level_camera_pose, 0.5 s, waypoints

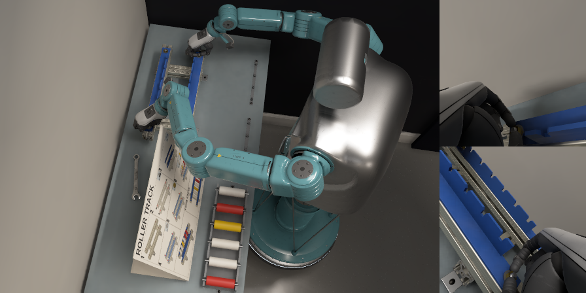R -18 1508 1079, 0 100 0, -99 0 -12, 2, tips 18 34 106, 19 58 107, 7 45 63. L -190 1504 763, -1 100 0, 93 1 37, 2, tips 17 -34 107, 18 -58 107, 7 -43 69. Base. Camera 2365, 4 91 42, 100 -4 0
R496877520500600500401500488002t500500500i500500500m500500500 L452876441499600500593501537002t500500500i500500500m500500500 B500500500

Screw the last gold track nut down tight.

R496878520500600500401500513000t502517491i502485491m500500501 L452876441498600494598501480000t502491495i502508496m500499495
